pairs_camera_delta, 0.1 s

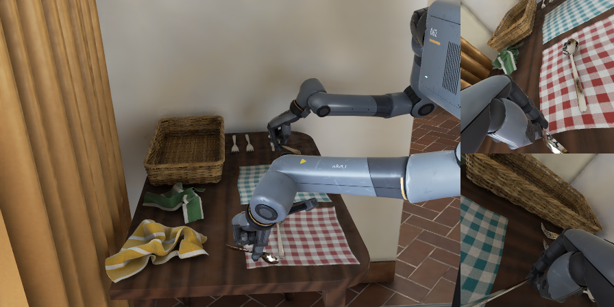R 163 -20 1555, 3 92 40, -94 -11 33, 0, tips 13 46 121, 23 44 122, 6 45 63, -14 43 56. L 56 219 1023, 4 92 40, 44 34 -83, 0, tips 13 -42 123, 23 -47 124, 6 -45 64, -13 -42 57. Base. Camera 648, -4 -92 -40

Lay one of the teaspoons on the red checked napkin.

R: position x=+0 y=+0 z=-1 rotation rx=+0.0 ry=+0.0 rz=-0.1 thumb thumb_x=+7 thumb_y=+9 thumb_z=-4 index index_x=-1 index_y=-8 index_z=-4 middle middle_x=+0 middle_y=+0 middle_z=+0 ring ring_x=+0 ring_y=+0 ring_z=+1 | L: position x=+0 y=-1 z=+1 rotation rx=+0.1 ry=-0.2 rz=-0.1 thumb thumb_x=+8 thumb_y=-15 thumb_z=-5 index index_x=-1 index_y=+13 index_z=-6 middle middle_x=+0 middle_y=+0 middle_z=-1 ring ring_x=+0 ring_y=+0 ring_z=+0 | base forward=+0 left=+0 turn_left=+0.0
